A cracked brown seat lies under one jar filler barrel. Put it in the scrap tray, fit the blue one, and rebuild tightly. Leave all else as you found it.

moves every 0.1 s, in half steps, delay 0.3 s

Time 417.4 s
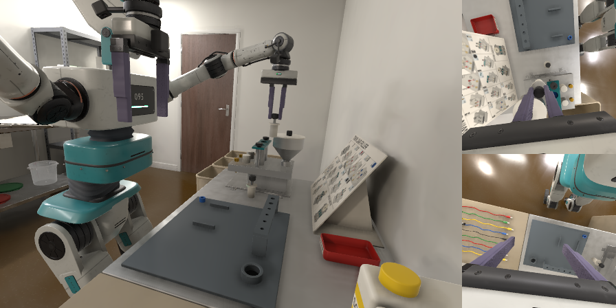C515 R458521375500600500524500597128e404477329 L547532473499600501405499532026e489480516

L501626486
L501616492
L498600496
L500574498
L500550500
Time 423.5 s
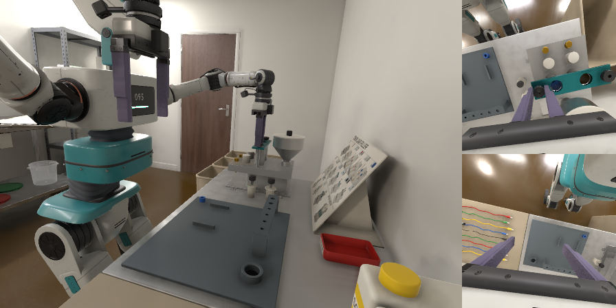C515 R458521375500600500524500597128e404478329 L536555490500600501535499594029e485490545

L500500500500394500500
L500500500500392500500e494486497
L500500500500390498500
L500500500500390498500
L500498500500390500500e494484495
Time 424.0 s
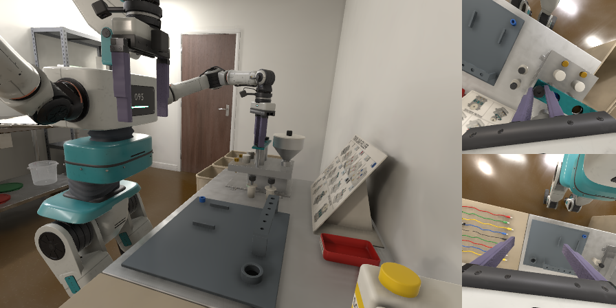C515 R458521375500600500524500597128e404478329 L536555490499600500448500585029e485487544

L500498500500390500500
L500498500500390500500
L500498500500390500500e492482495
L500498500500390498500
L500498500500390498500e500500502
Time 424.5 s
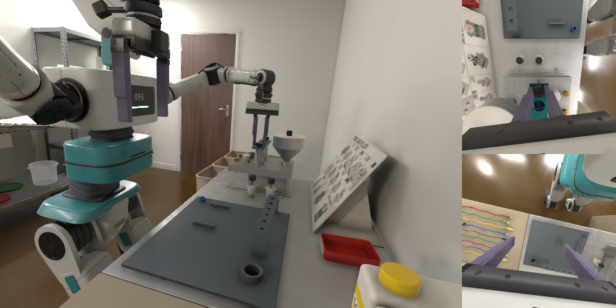C515 R458521375500600500524500597128e404478329 L536555490499600500400499497029e483483543

L500498500500390500500
L500498500500392500500e502504502
L500500500500392500500
L500498500502390500500
L500500500502390500500e500502500
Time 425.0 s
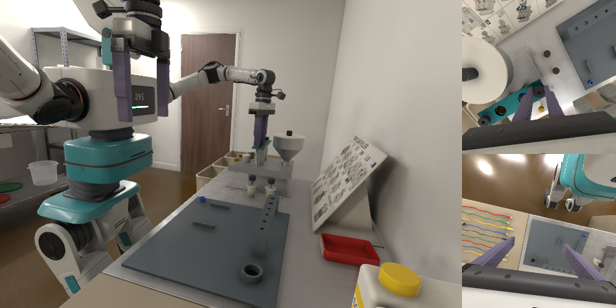C515 R458521375500600500524500597128e404477329 L536555490500600499453499412029e483482543

L500498500502390500500
L500498500502390500500e498498500
L500498500502390500500e500502500
L500498500502390500500
L500498500502390500500e500500498
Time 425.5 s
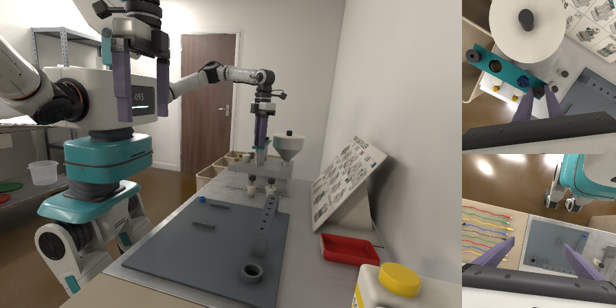C515 R458521375500600500524500597128e404478329 L536555490500600499553499415029e483482543

L500498500502390500500
L500498500500390500500
L500498500500416500500
L500500500500460500500
hold
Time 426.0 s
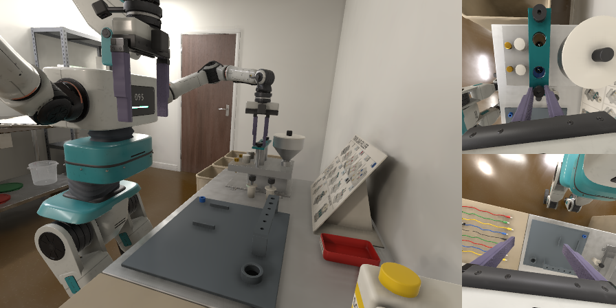C515 R458521375500600500524500597128e404478329 L536555490500600500600500504029e482481542

hold
L500500500500502500511
hold
L500500500500508500500
L500500500500520500500
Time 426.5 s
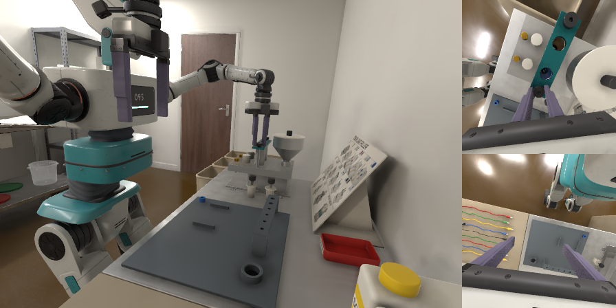C515 R458521375500600500524500597128e404478329 L536555490500600500598500521029e482480542

L500500500500554500500
L500500500500592500500
L500500498500610500500
L500500500500612500500
L500500500500612500500
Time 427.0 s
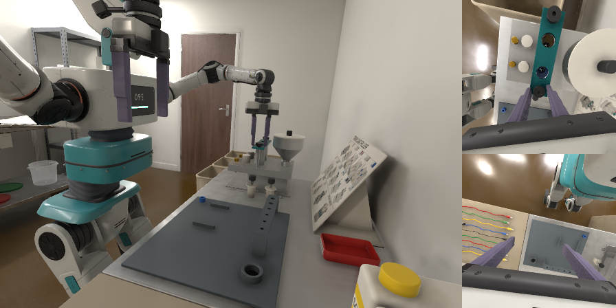C515 R458521375500600500524500597128e404478329 L536555490501600500598499480040e483482543

L500500500500612500500e504510502
L500500500500612500500
L500500500500612500500
L500500500500612500500
L500500500500612500500
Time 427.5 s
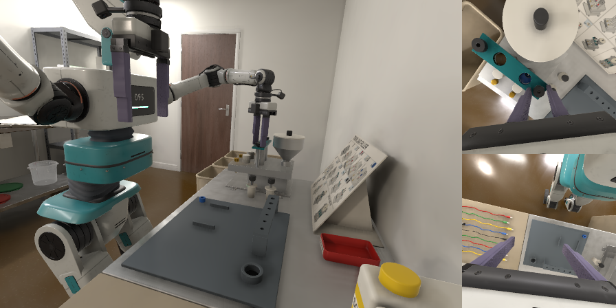C515 R458521375500600500524500597128e404478329 L536555490500600500529500404040e484487544

L500500500500612500500e502506502
L500502500500612500500
L500500500500614500500
L500500500500614500500
L500500500500612500500
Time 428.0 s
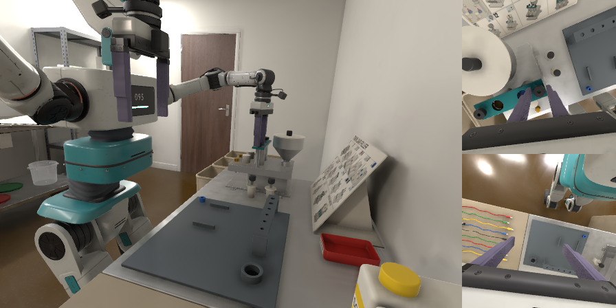C515 R458521375500600500524500597128e404477329 L536555490500600500430500429040e485490545

L498500500500612500500e504506498
L500500500500612500500
L500500500500612500500
L500500500500612500500
L500500500502612500500e502504498
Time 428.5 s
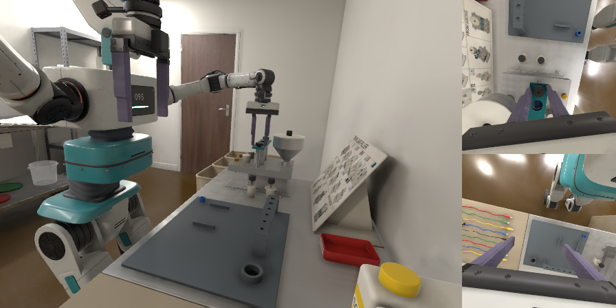C515 R458521375500600500524500597128e404477329 L536555490500600500404500528040e486493546

L500500500502612500500
L500500500500612500500
L500502500500612502500
L500502500502604502500e502504496
L500500500500564500500
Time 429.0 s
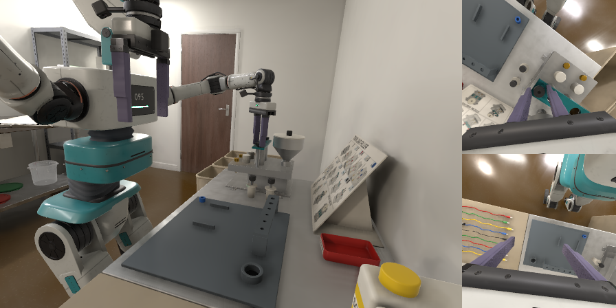C515 R458521375500600500524500597128e404477329 L536555490500600500479500598040e487496546

L500498500500522500500
L500498500500504500500
hold
L500500500500498500460
hold
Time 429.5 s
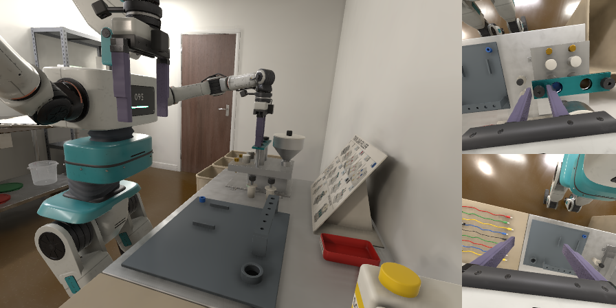C515 R458521375500600500524500597128e404478329 L536555490500600500530500596040e487496546

L502500500500498500500
L502500500500492500500
L500500500500482498500
L500500500500444498500
L500500500500404500500
L500500500500388500500e498490498
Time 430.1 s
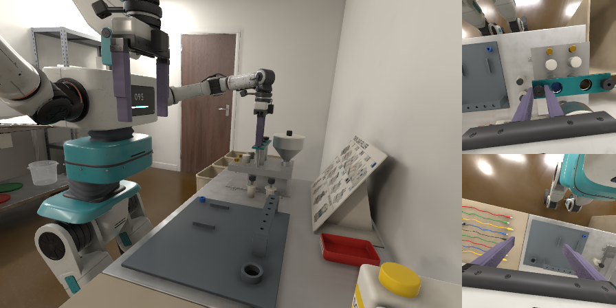C515 R458521375500600500524500597128e404478329 L536555490500600500524500597029e487496546

L500500500500386500500
L500500500500386500500
L500500500500386500500e496488500
L500500500500384500500
L500500500500384500500
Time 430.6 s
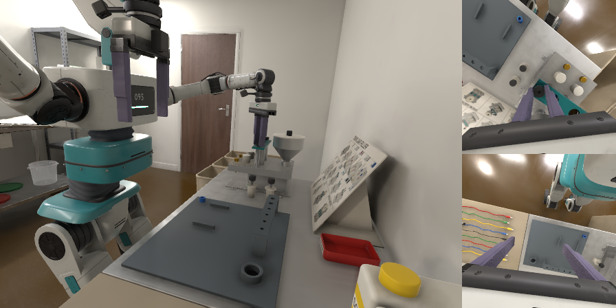C515 R458521375500600500524500597128e404478329 L536555490500600500437500578029e487494546

L500500500500386500500
L500500500500386500500e496486498
L500500500500384500500
L500500500500384500500
L500500500500386500500
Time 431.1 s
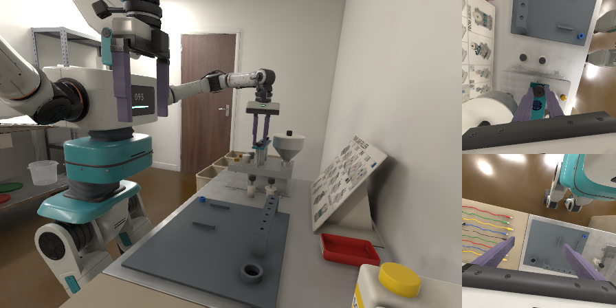C515 R458521375500600500524500597128e404478329 L536555490499600500402499480029e486491545

L498500500500386500500
L498500500502384500500e494482495
L498500500502384500500
L498500500502386500500
L498500500502386500500
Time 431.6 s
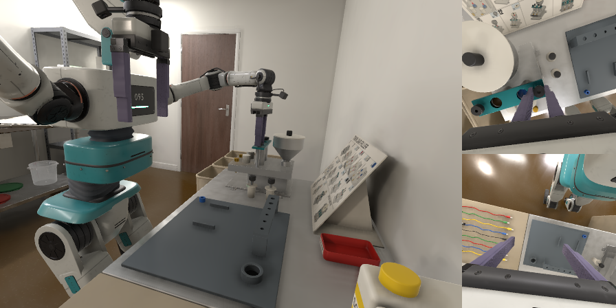C515 R458521375500600500524500597128e404478329 L536555490500600499474499403029e485488545

L498500500502386500500e495482493
L498500500502386500500
L498500500502384500500
L500500500500384500500
L500500498500386500500e495480489
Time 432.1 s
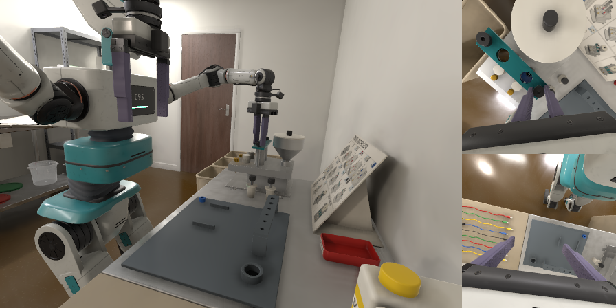C515 R458521375500600500524500597128e404478329 L536555490500600499574499433029e483484544

L500500498500394500500
L500500498500434500500
L500500500500476500500
hold
hold
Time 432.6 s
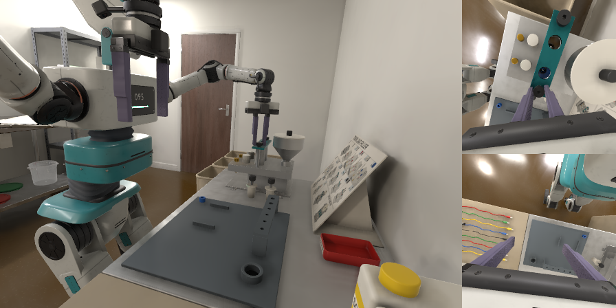C515 R458521375500600500524500597128e404477329 L536555490501600500596499528029e482480542

L500500498500502500511
L500500498500504500500
L500500498500508500500
L500500498500518500500
L500500502500556500500
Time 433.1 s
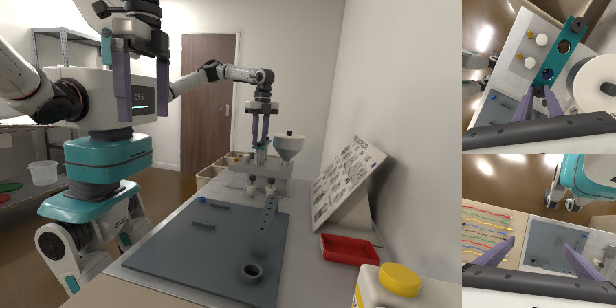C515 R458521375500600500524500597128e404477329 L536555490501600500595499532029e482480542

L500500502500596500500
L500500500500612500500
L500502500500614500500
L502500500500614500500e504510502
L500500500500616500500
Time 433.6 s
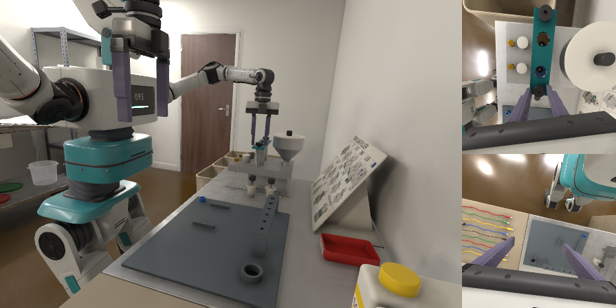C515 R458521375500600500524500597128e404477329 L536555490500600500595500469040e483483543

L500500500500616500500
L500500500500614500500
L500500500500614500500
L500500500500614500500e502508502
L500500500500616500500
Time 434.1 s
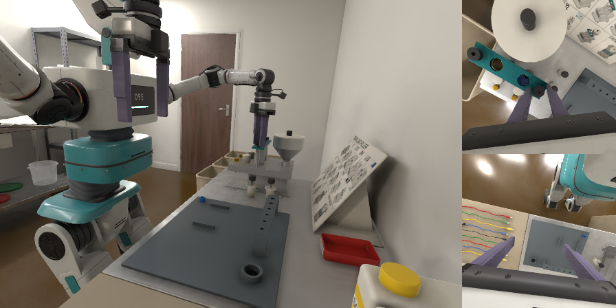C515 R458521375500600500524500597128e404478329 L536554490500600500516500401040e484487545

L500500500500616500500
L500502500500614500500
L500500500500614500500
L500500500500616500500e502506500
L500500500500616500500
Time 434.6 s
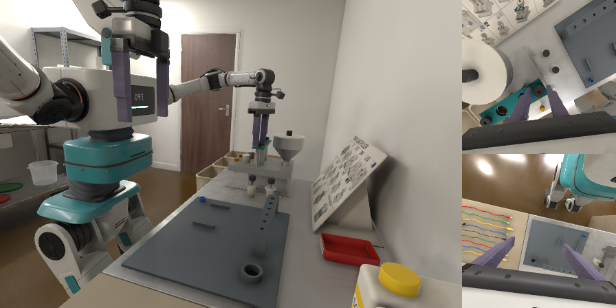C515 R458521375500600500524500597128e404478329 L536555490500600500419500441040e486491545

L500500500500614500500
L500500500500614500500
L500500500500614502500
L500500500502614500500e502504498
L500500500500616500500
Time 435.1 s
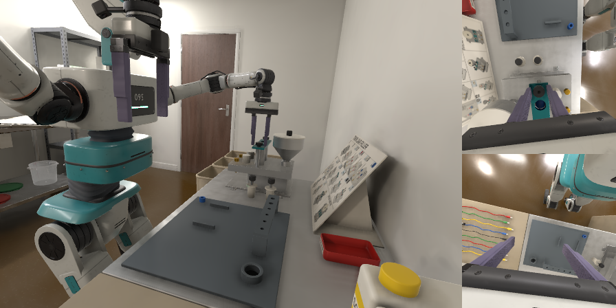C515 R458521375500600500524500597128e404478329 L536555490500600500411500546040e486494546

L500500500500616500500
L500502500500614500500
L500500500502606500500e502502498
L500498500500566500500
L500500500500524500500
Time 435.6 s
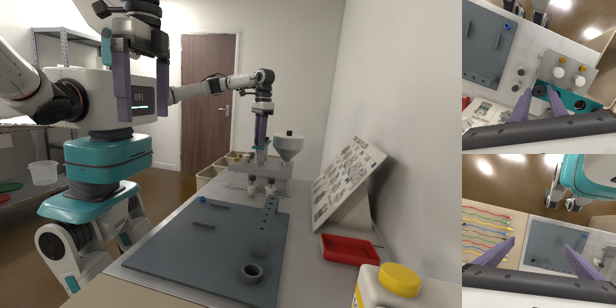C515 R458521375500600500524500597128e404478329 L536555490500600500500500600040e487496546

hold
hold
L500500498500498500460
L500500500500496500500
L500500500500492500500
L500500500500482500500
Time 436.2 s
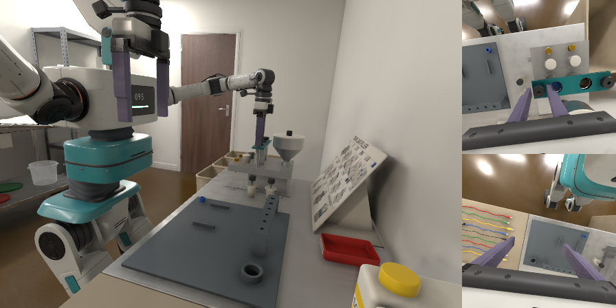C515 R458521375500600500524500597128e404477329 L536555490500600500530500595040e487496546

L500498500500444500500
L500498500500404500500
L500498500500388500500e496488500
L500498500500386500500
L500498500500386500500
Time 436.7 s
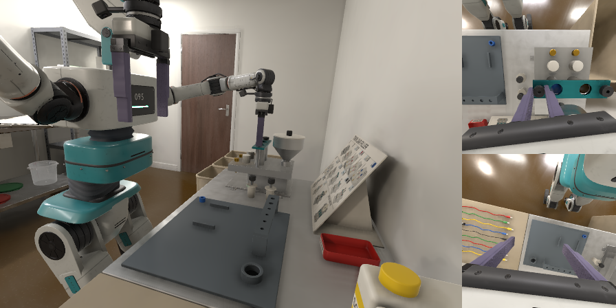C515 R458521375500600500524500597128e404477329 L536555490500600500498500600029e487496546

L500498500500384500500
L500498500500384500500e496488500
L500498500500386500500
L500498500500386500500
L500498500500384500500
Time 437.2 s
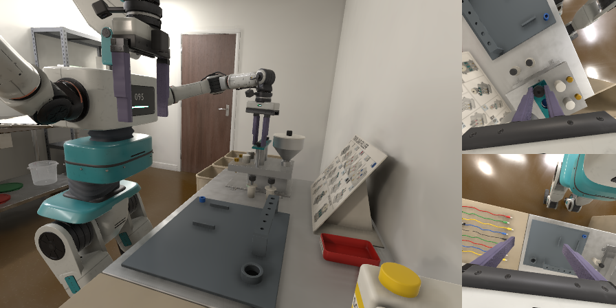C515 R458521375500600500524500597128e404477329 L536555490499600500410500544029e486493546

L500498500500384500500e496486498
L500498500502386500500
L500498500502386500500
L500498500500384500500e494484497
L500498500500384498500
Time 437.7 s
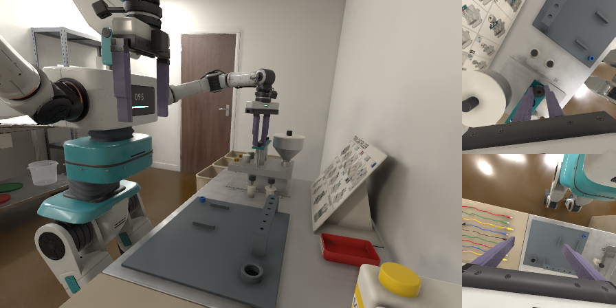C515 R458521375500600500524500597128e404478329 L536555490500600499420499440029e485490545

L500498500502386500500
L500498500500386500500
L500498500500384500500
L500498500502384500500e495480493
L500498500502386500500
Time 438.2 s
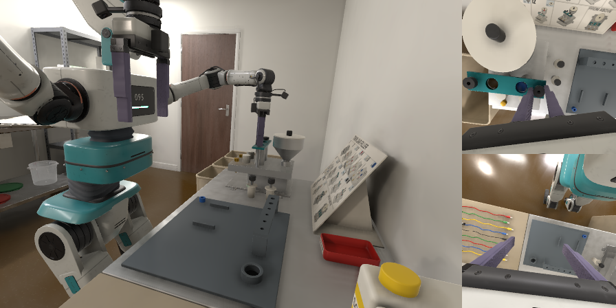C515 R458521375500600500524500597128e404478329 L536555490500600499517499401029e484487545

L500498500500386500500
L500498500502384500500
L500498500502384500500e495480487
L500498500500394500500
L500498500500434500500
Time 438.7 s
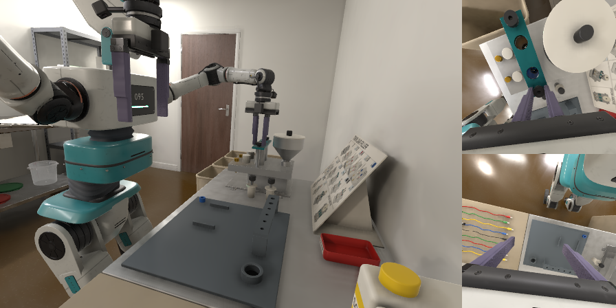C515 R458521375500600500524500597128e404477329 L536554490500600499596500470029e483483543

hold
L500498500500496500500
hold
hold
L500498500500502500511
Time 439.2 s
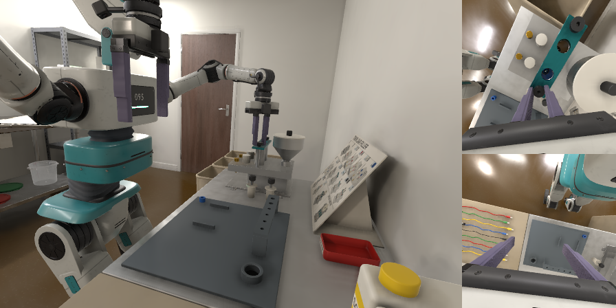C515 R458521375500600500524500597128e404478329 L536554490500600500595500532029e482481542

L500498500500504500500
L500498500500508500500
L500500500500518500500
L500502500500556500500
L500500500500594500500
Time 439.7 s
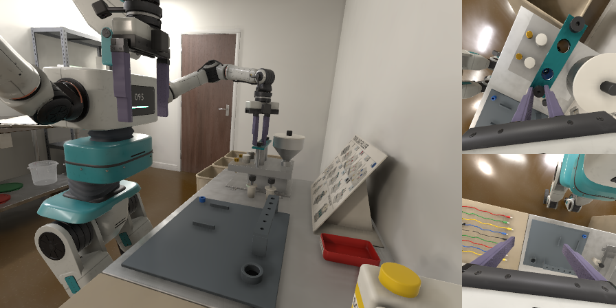C515 R458521375500600500524500597128e404478329 L536554490500600500595500530039e482481542

L500500500500612500500
L500502500500614500500e504510504
L500502500500614500500
L498500500500616500500
L500500500500616500500
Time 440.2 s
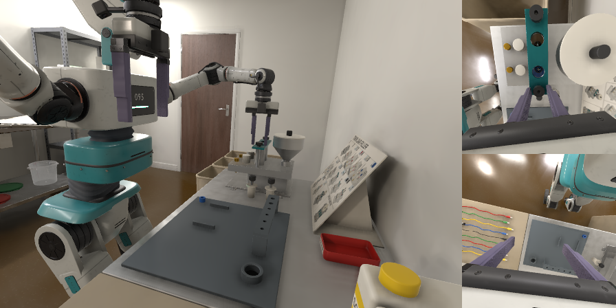C515 R458521375500600500524500597128e404477329 L536554490500600500591500459040e483484544

L500500500500614500500
L500500500500614500500
L500500500500614500500e502508502
L500500500500614500500
L500500500500616500500
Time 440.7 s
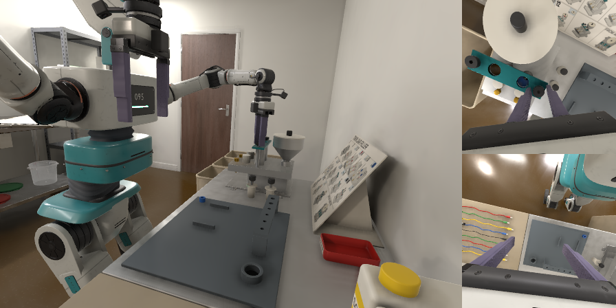C515 R458521375500600500524500597128e404477329 L536554490500600500505500400040e485489545

L500500500500616500500
L500500500500614500500e502506500
L498500500500614500500
L500500500500616500500
L500500500500616502500
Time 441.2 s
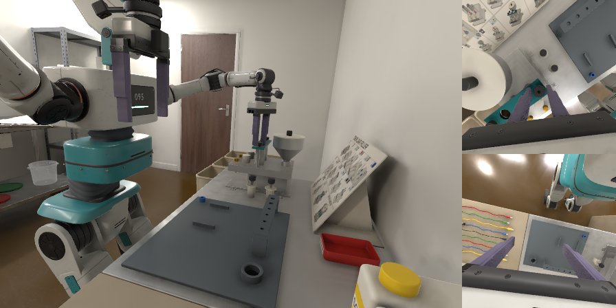C515 R458521375500600500524500597128e404478329 L536554490500600500413500451040e486491545

L500500500500614502500
L500500500500614500500e502504500
L500502500500614500500
L500500500500614500500
L500500500500614500500
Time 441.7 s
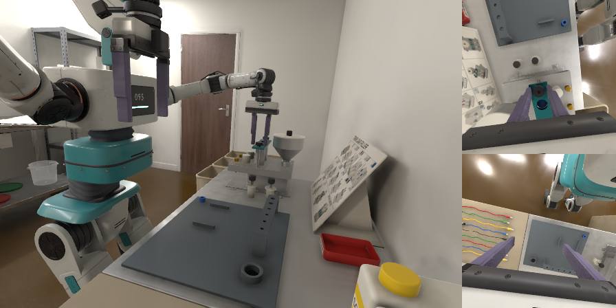C515 R458521375500600500524500597128e404477329 L536554490499600500417500555040e487494546

L500500500500616500500e500502500
L500500500500608500500
L500498500500566500500
L500500502500522500500
hold
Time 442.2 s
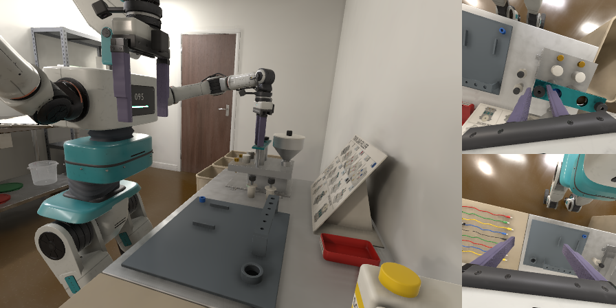C515 R458521375500600500524500597128e404478329 L536554490500600500511500599040e487496546

hold
L500500498500498500460
L502500498500496500500
L502500500500492500500
L500502500502482500500
